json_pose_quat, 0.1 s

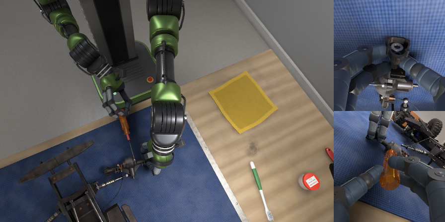R 579 -155 56, 99 -9 -12, 2 -74 67, 7, tips 0 -14 144, 12 7 145, -12 14 145. L 745 -137 28, -15 -28 -95, 98 -14 -12, 9, tips 0 20 144, 12 -9 145, -12 -4 145. Camera 847 -165 722, -30 21 -93, 44 90 6
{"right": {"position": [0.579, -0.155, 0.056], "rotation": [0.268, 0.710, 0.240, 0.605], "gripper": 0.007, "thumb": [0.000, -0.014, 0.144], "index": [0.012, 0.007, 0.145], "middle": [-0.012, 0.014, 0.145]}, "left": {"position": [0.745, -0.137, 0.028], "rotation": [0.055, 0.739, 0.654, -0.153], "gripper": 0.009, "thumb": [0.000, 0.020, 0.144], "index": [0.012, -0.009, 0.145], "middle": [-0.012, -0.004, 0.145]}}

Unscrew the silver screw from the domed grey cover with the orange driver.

{"right": {"position": [0.580, -0.155, 0.056], "rotation": [0.326, 0.686, 0.312, 0.571], "gripper": 0.000, "thumb": [0.000, 0.020, 0.122], "index": [0.012, -0.017, 0.131], "middle": [-0.012, -0.019, 0.126]}, "left": {"position": [0.744, -0.136, 0.027], "rotation": [0.055, 0.740, 0.653, -0.153], "gripper": 0.000, "thumb": [0.000, -0.013, 0.126], "index": [0.012, 0.025, 0.120], "middle": [-0.012, 0.021, 0.130]}}
